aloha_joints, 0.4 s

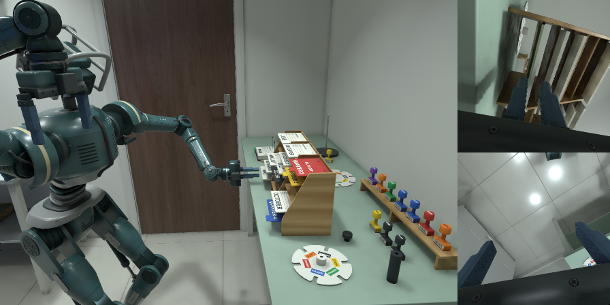R joints -8 136 37 88 -42 109 -154, 356 -323 447, 0 0 -100, 0 100 0, 110. L joints 57 66 -99 96 -44 -63 43, 567 435 55, 96 29 1, -2 1 100, 18. Torso joints 323. Base. Camera 878 -765 594, -33 88 -33, 94 33 -4
[0.994, 1.150, -1.726, 1.669, -0.772, -1.098, 0.755, 0.16, -0.146, 2.378, 0.652, 1.544, -0.730, 1.894, -2.683, 1.00, 0.323, 0.000, 0.000, 0.000]

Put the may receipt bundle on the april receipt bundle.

[1.009, 1.104, -1.705, 1.568, -0.764, -1.033, 0.771, 0.16, -0.146, 2.378, 0.652, 1.544, -0.730, 1.894, -2.683, 1.00, 0.323, 0.000, 0.000, 0.000]
